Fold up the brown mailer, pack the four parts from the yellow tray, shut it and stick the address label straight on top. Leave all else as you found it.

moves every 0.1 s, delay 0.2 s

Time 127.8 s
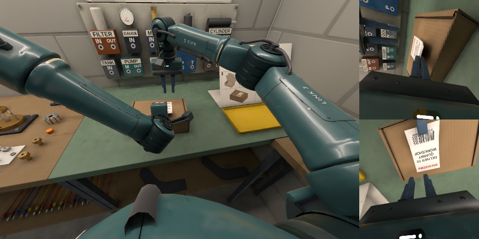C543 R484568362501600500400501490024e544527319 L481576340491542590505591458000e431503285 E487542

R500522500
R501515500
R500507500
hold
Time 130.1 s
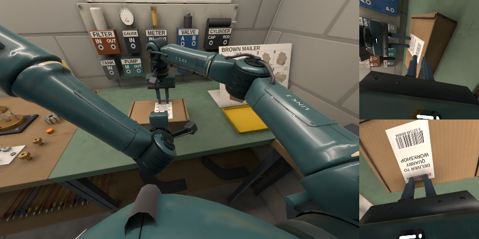C543 R479581362500600501401500490024e541534319 L482577328490541591504591459012e434503285 E487542

L501517505
L500509508
L499503506
hold
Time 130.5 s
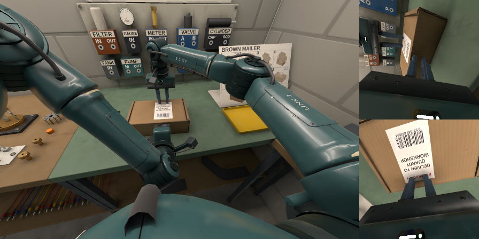C543 R479581361500600500401500490024e541534319 L483586328490534593504594466012e441511290 E487542

hold
L500500501
R499502500
R498502501
R498503503
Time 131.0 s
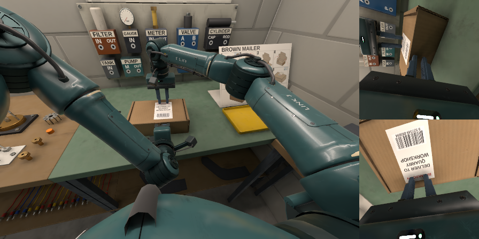C543 R479581362500600501401500490024e541534319 L483587329490534593504594466012e441511290 E487542

R499503501
R500504496
R501504490
R501504482
